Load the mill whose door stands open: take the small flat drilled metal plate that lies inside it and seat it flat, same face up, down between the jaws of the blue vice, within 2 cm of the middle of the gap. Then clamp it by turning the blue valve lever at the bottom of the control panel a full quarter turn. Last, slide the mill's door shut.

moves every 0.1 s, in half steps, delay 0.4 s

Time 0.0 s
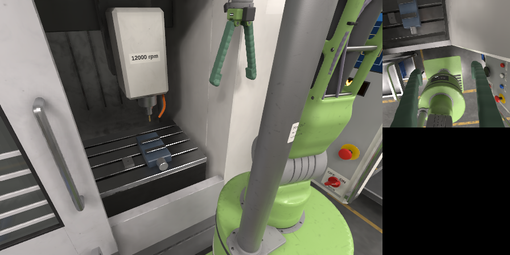C533 R540564423500600500589500545140e561480329

hold
R490506501500502500500
R476518503503506499500
R456534505506512499500
R439548505508518498500
R426558506510522499500
R418566508510524499500
R415568508512524501500
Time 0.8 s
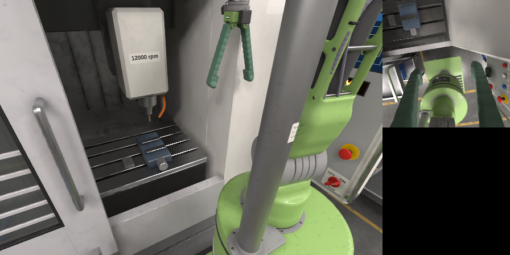C533 R536566424501600501591499542140e561480330

R414568510512524501500
R415568508511526502500
R416570511511526502500
R416570511513524502500
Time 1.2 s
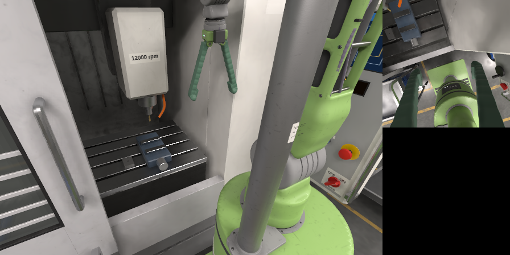C533 R520579426505600508596493526140e561479334

R416570511513524502500
R417570512511526502500
R418572515511526502500
R418574515513526502500
